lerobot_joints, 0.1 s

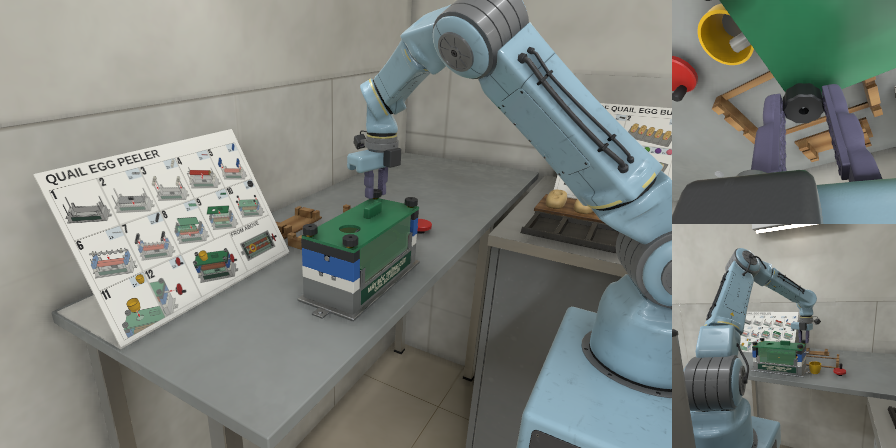R joints -21 41 -52 94 16 73 136, 580 -108 152, 1 0 -100, 29 96 0, 26. Torso joints 586. Base. Camera 109 755 474, 52 -77 -38, -83 -56 0
{"j1.pos": -21.1, "j2.pos": 41.4, "j3.pos": -52.0, "j4.pos": 94.4, "j5.pos": 15.7, "j6.pos": 73.0, "j7.pos": 135.5, "grip.pos": 35, "t1.pos": 586.0, "forward.pos": 0.0, "left.pos": 0.0, "turn_left.pos": 0.0}

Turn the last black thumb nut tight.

{"j1.pos": -22.8, "j2.pos": 42.4, "j3.pos": -54.9, "j4.pos": 94.8, "j5.pos": 17.4, "j6.pos": 74.1, "j7.pos": 142.9, "grip.pos": 0, "t1.pos": 586.1, "forward.pos": 0.0, "left.pos": 0.0, "turn_left.pos": 0.0}
